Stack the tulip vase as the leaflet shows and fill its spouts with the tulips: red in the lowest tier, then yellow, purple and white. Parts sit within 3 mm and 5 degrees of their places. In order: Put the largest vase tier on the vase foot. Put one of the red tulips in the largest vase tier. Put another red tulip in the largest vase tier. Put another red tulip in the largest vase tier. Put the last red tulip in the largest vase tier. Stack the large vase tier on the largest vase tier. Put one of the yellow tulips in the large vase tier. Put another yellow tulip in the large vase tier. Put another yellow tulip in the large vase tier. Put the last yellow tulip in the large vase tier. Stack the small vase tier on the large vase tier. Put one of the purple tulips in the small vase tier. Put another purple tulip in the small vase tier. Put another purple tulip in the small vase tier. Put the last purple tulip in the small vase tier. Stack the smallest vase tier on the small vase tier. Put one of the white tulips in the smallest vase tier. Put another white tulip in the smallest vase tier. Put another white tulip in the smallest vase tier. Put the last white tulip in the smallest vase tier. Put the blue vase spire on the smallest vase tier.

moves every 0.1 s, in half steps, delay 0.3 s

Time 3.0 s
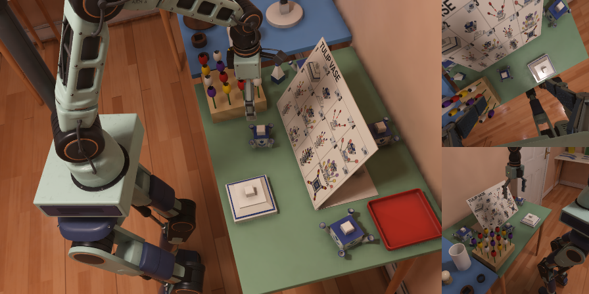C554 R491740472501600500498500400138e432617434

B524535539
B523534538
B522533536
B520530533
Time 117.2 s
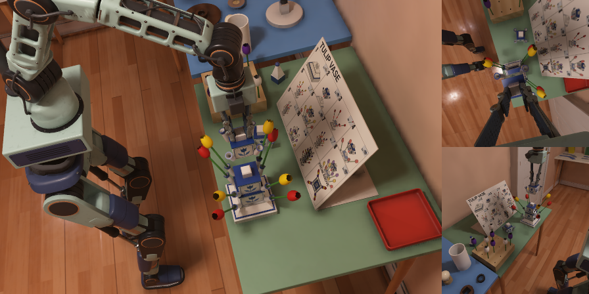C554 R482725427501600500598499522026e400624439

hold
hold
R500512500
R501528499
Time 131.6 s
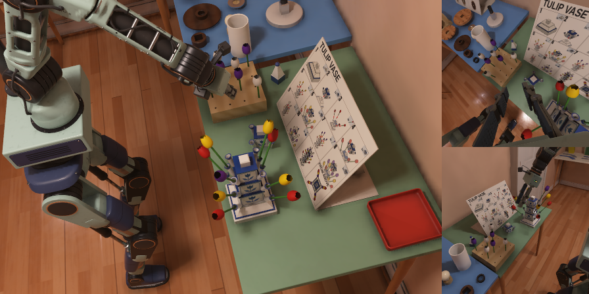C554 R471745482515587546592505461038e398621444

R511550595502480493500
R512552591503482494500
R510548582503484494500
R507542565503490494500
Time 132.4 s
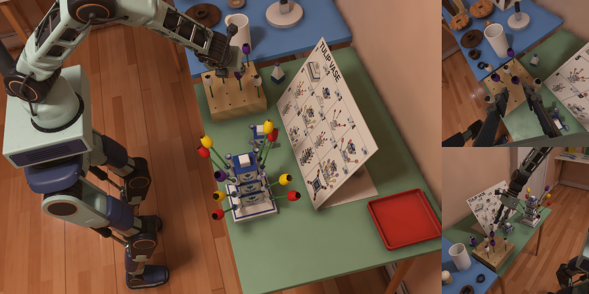C554 R475764516510585551599499483038e420637450

hold
hold
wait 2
R501510501
R503522506497502500500
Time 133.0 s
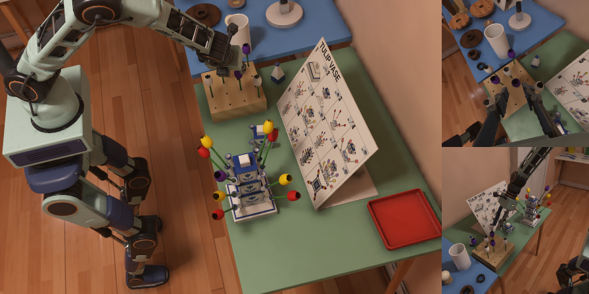C554 R475764516510585551599498483038e420637451

R505538517
R507548527
R505550528
R507542524
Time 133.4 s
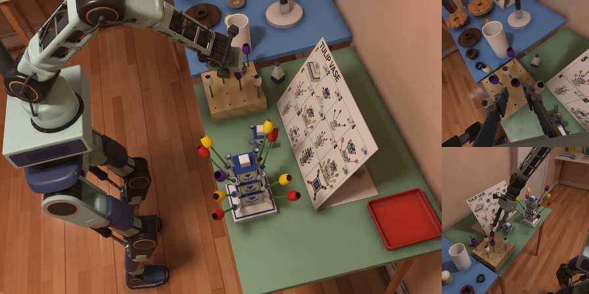C554 R476769518511586550598498482038e423640452

R504526516
R501510507
hold
R500500500
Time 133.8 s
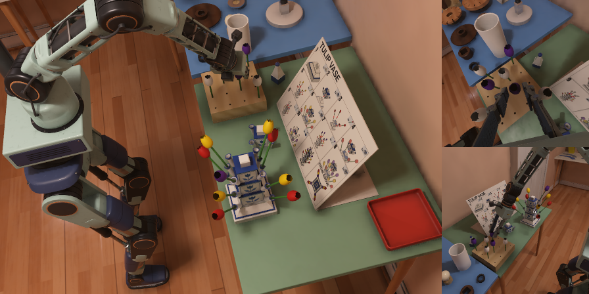C554 R477778523510586550598499482038e429647454

R500500500500500500484
hold
hold
hold
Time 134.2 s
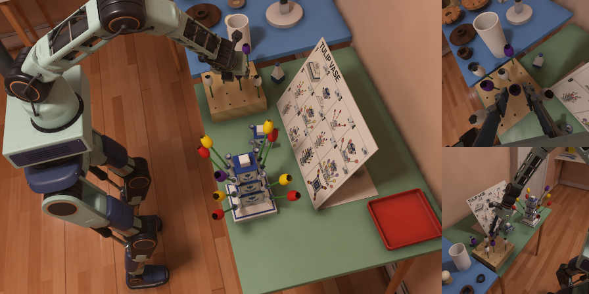C554 R477778523510586550598498482032e429648454

hold
R500500500500500500494
R500492500
R500478500
R500458500
R500438500
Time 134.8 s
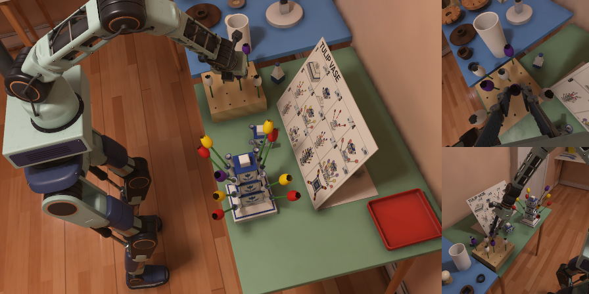C554 R477778523510586550598498482027e429647455

R502426493500502500500
R505430479501504501500
R511432459503510506500
R515432438503514509500e456460492
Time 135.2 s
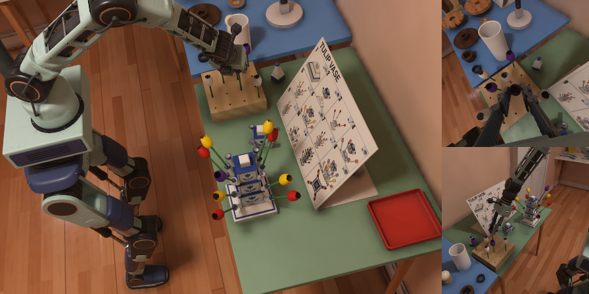C554 R477765523511586550598498482027e422638456

R520430423501516510500e456462489
R521434418501518510500
R523440414503518511500
R524444410503518511500
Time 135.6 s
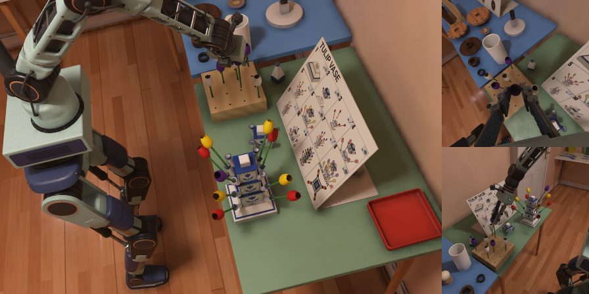C554 R480752512512586550596502474027e412629453

R524448404500520511500
R523456406501520510500
R526462406503518511500
R527464399503520511500
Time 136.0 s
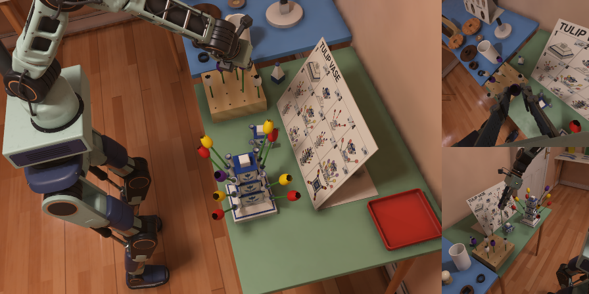C554 R485738490512586549590511458027e406625449

R527466402501520510500
R527462402501520510500
R530462402501518510500
R532464403501518510500
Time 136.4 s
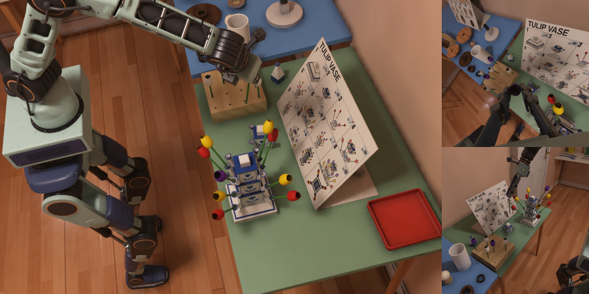C554 R490731472512586549583518447027e405626444

R532466400501518510500
R530472399501520510500
R529482400501520510500
R530492396501520510500
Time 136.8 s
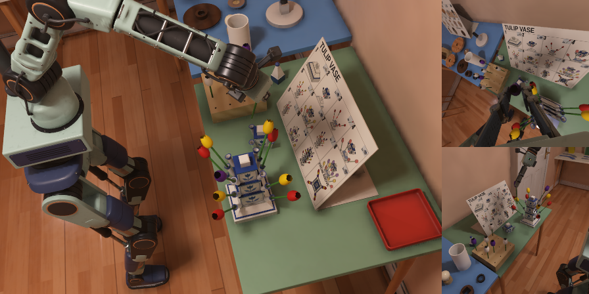C554 R497721447513587548572525435027e409630437

R526506397503518509500
R525518396503518509500
R517528411501516507500
R508536434500510506500
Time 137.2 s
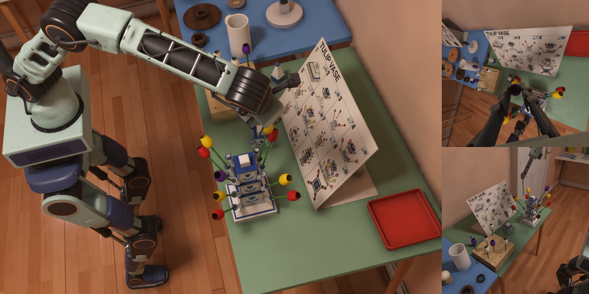C554 R502719428513587547561531427027e416641428

R501532463499506501500
R500520483
hold
R500502500500500500500
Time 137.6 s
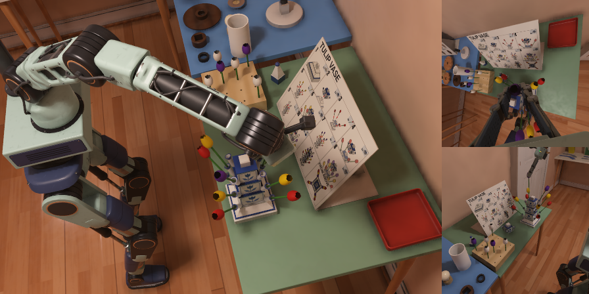C554 R505726410513587547552535422027e420652421

hold
hold
hold
hold
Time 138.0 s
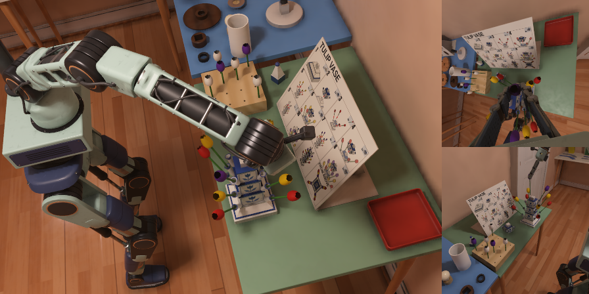C554 R505727409513587547551534421027e420652420

hold
R494510503
R489522505499498501500
R487532507
R489536508
R489538508
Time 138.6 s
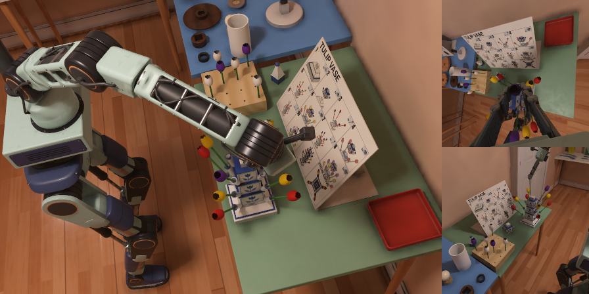C554 R503729410513588547552534422027e420651421

R489534508
R491524505
R496512501
hold
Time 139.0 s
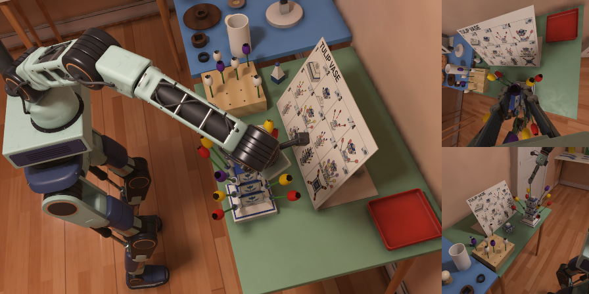C554 R501737412512588547552534422027e419650421

hold
hold
R499500501500500500516
hold
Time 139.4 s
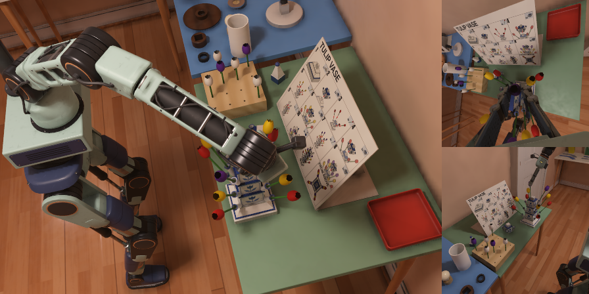C554 R500738412512588546552534422027e419650421

hold
hold
R501498499
R499488493
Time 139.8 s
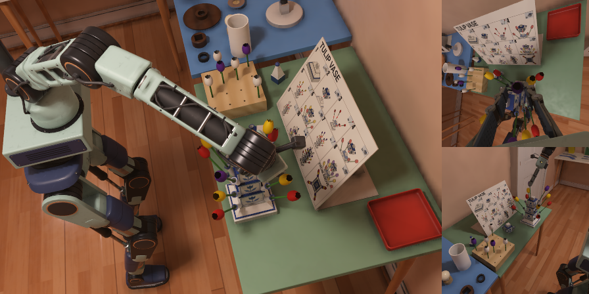C554 R500738412512588546552534422043e419649421

R496474487
R492456483
R486444486497498500500
R474436511494496500500
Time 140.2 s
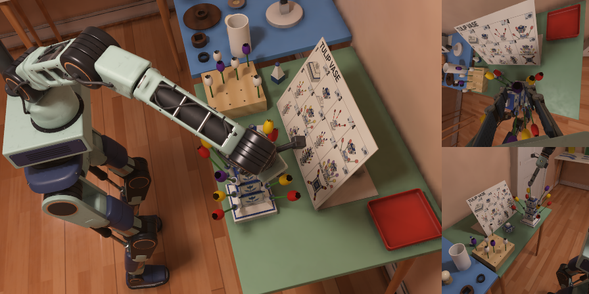C554 R500734410512588546552534422043e418649421

R462436542492492500495
R456454573490490501500
R459478590490488501500e461432569
R464500598489488500500
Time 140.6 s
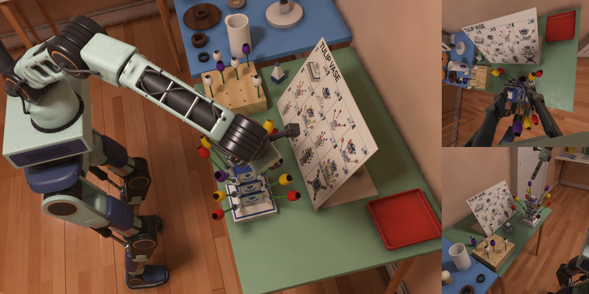C554 R493721415511590542555530422040e412639425

R468514597490490501500
R470524598490490501500
R473530598490490501500
R474534600490490501500
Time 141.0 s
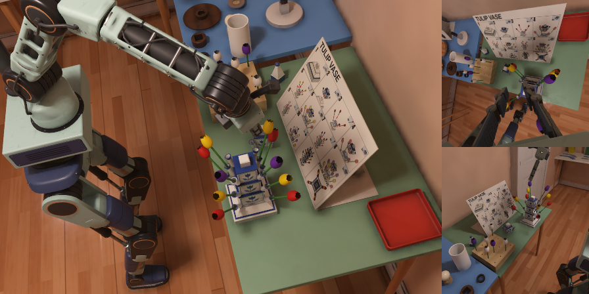C554 R487721433509593537561524424038e404626439

R477536597490490501500
R477536597490490501500
R476536596490490501500
R476536596490490498500
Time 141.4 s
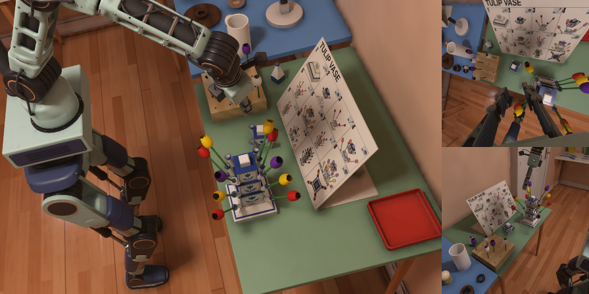C554 R481729455506595530566519427038e401621449

R476536596490490498500
R476538599489490500500
R476538596489490500500
R476538596489490500500
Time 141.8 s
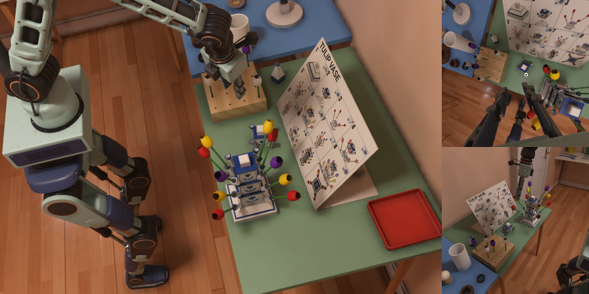C554 R475738479504597522572512432038e400620458

R474536594489490500500
R476538596489488500500
R476542596489488500500
R477544594490490501500
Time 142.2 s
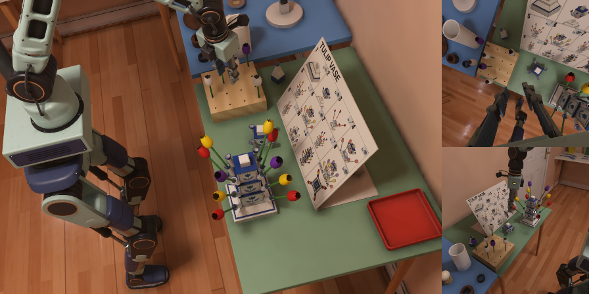C554 R470746499503599513577507437038e402621468

R477544592492490500500
R479548590492490500500
R477550586493492498500
R483548569494494500500
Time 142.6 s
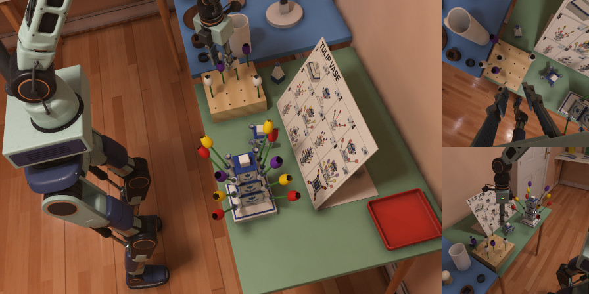C554 R466754517501600507582503442038e406627482

R488540548496496499500
R495524524
R497510508
hold
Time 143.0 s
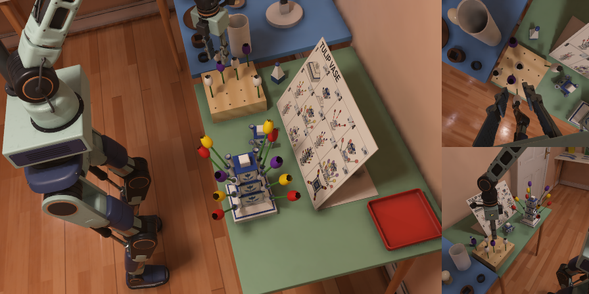C554 R462764532501600501584500446038e409634494

R500500500
hold
hold
R500500500
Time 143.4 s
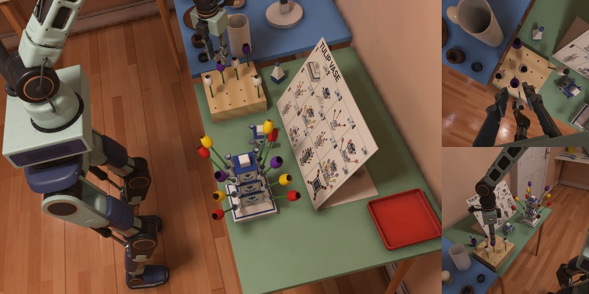C554 R462766534502600502584499446038e410634495

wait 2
R501518501
R501536504
R503552506
R503556503
R500540500
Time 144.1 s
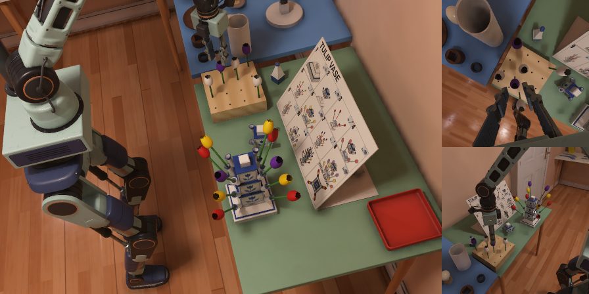C554 R462769534502600502584499446038e411637496

R499518499
R500504500
hold
hold
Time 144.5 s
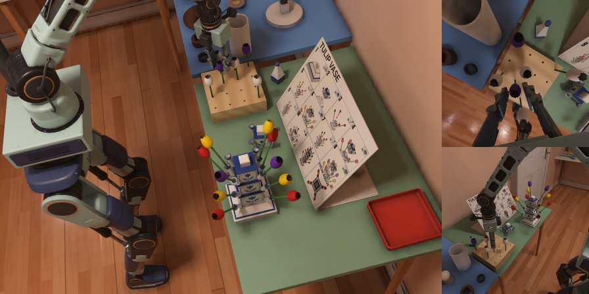C554 R462778534502600502584499446038e415641499

R500500500500500500484
hold
hold
hold
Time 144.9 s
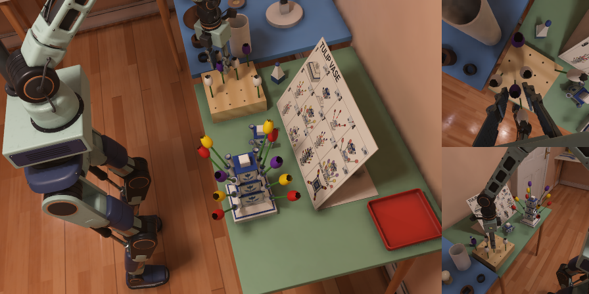C554 R462778534502600502584499446031e415642499

R500496500
R500484500500500500495
R500466500
R500440500
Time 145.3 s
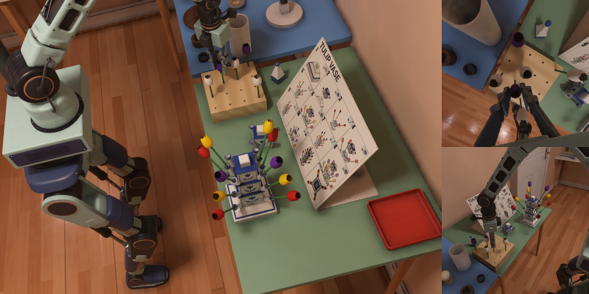C554 R462777534502600502584499446027e415641499

R499420496
R498412477499502499500
R495416455497506497500
R493422432497508494500
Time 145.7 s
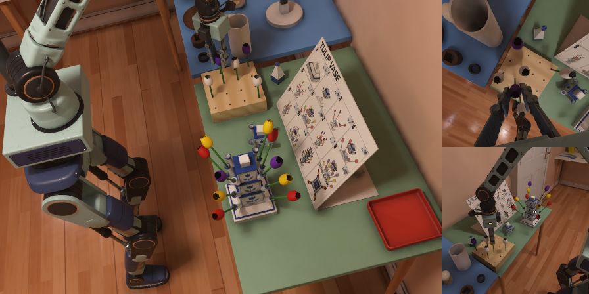C554 R462766534502600502584499446027e410635495

R490430415496510493500
R490436404493510490500
R491442401493512490500
R491448398493512490500
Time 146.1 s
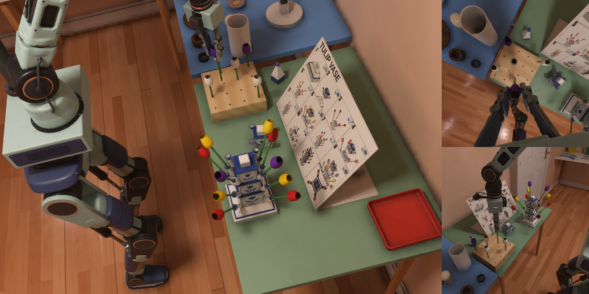C554 R461749520507600500581494442027e398622485

R491452398492512491500
R491456395490512490500
R491458395492512489500
R492460394493512490500
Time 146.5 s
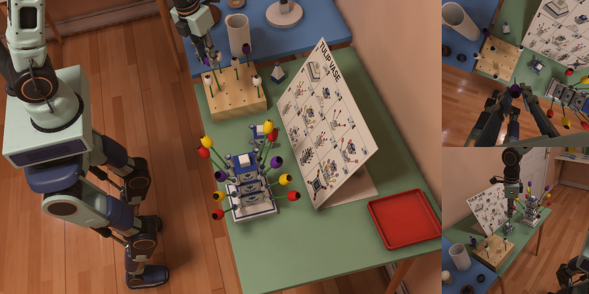C554 R459737499515599495575485435027e384614475

R494460392493514490500
R494466392493514490500
R495472388492512489500
R501484385492512489500
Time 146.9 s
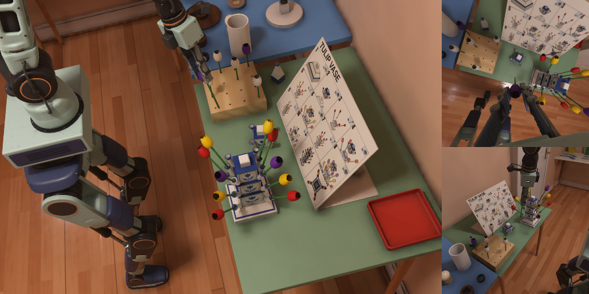C554 R456727473523596488566475429027e371610467

R506496391492512489500
R510508410495510491500
R508516434496506493500
R506514463
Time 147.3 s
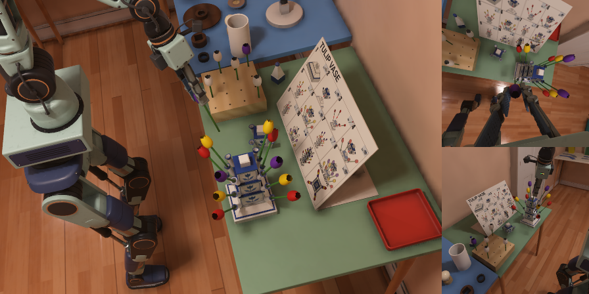C554 R456724451529594482558467425027e363608462

R505508485499502499500
hold
hold
hold
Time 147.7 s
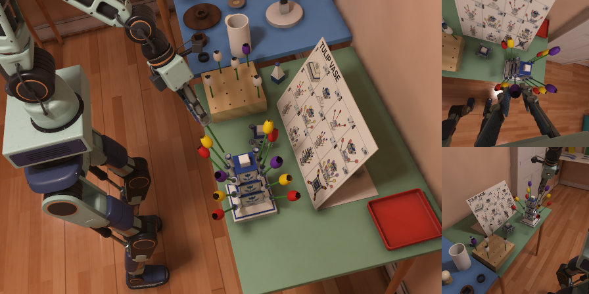C554 R458727442531593479555465424027e366609462

hold
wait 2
R506512500499500499500
R510524499
R513532496500500497500
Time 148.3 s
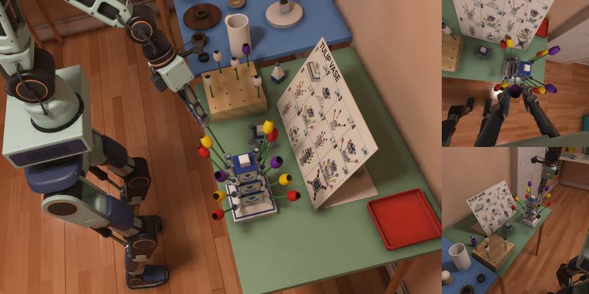C554 R458727442532593479555464424027e366609462

R513536493
R511538492
R513536490
R509524495
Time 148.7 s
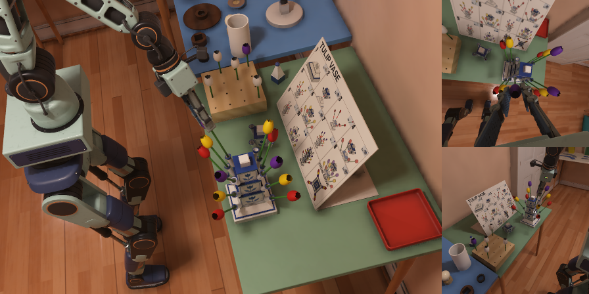C554 R461734441533592479554464424027e372610463

R503510497
R500504500
hold
hold
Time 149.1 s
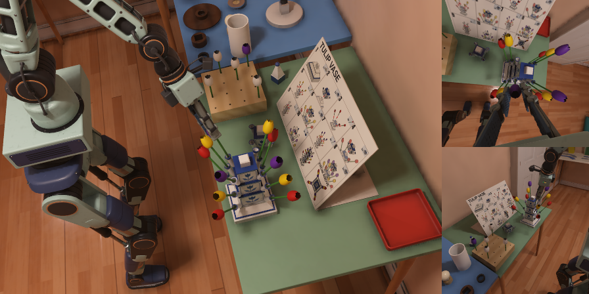C554 R462738440533592479554463424027e378611464

R501502499499500501516
hold
hold
hold
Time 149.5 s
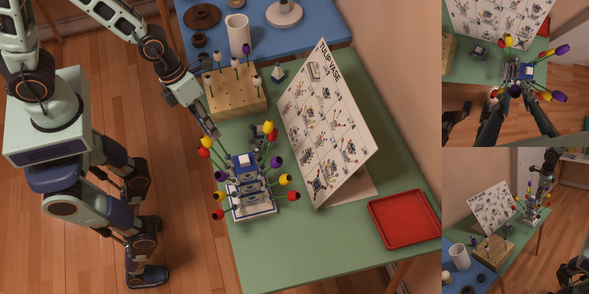C554 R462739440533592478554463425034e378611464

R497492503
R491478505
R486460514
R480444525503500500500
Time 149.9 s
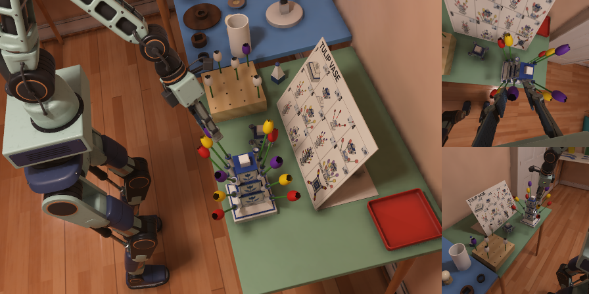C554 R462738440533592478554463425043e378611464

R484444549504500501500
R493460579506500503500
R504480602508500506495
R511496612510500507500
